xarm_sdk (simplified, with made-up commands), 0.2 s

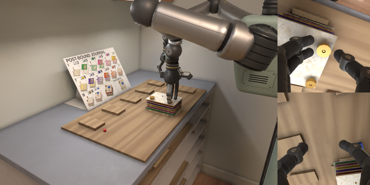R 537 -216 992, 0 0 -100, -99 13 0, 52, tips 0 -36 145, 23 103 129, 0 34 147, -23 103 129. L 403 40 963, 0 -1 -100, -23 97 -1, 34, tips 0 26 145, 23 -24 146, 0 -25 147, -23 -98 133. Base. Camera 49 948 1373, 47 -80 -37, -86 -51 1
right.set_servo_cartesian([536.8, -215.5, 991.6, 180.0, 0.1, -97.7])
right.set_gripper_position(353)
right.move_thumb(0.0, -36.3, 144.8)
right.move_index(23.0, 102.8, 128.9)
right.move_middle(0.0, 33.8, 146.6)
right.move_ring(-23.0, 102.8, 129.1)
left.set_servo_cartesian([402.9, 40.0, 963.4, -179.5, -0.2, -166.6])
left.set_gripper_position(226)
left.move_thumb(0.0, 26.4, 144.9)
left.move_index(23.0, -24.3, 146.4)
left.move_middle(0.0, -24.9, 146.8)
left.move_ring(-23.0, -98.3, 132.9)
base.move(0.0, 0.0, 0.0)

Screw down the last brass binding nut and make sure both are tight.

right.set_servo_cartesian([536.8, -215.4, 991.6, 180.0, 0.1, -97.7])
right.set_gripper_position(351)
right.move_thumb(0.0, -36.4, 145.0)
right.move_index(23.0, 102.7, 128.9)
right.move_middle(0.0, 33.6, 146.7)
right.move_ring(-23.0, 102.8, 129.3)
left.set_servo_cartesian([401.7, 39.0, 956.7, -179.6, -0.2, -166.5])
left.set_gripper_position(228)
left.move_thumb(0.0, 26.7, 144.9)
left.move_index(23.0, -24.7, 146.5)
left.move_middle(0.0, -24.9, 146.2)
left.move_ring(-23.0, -102.5, 128.8)
base.move(-0.1, 0.0, 0.0)
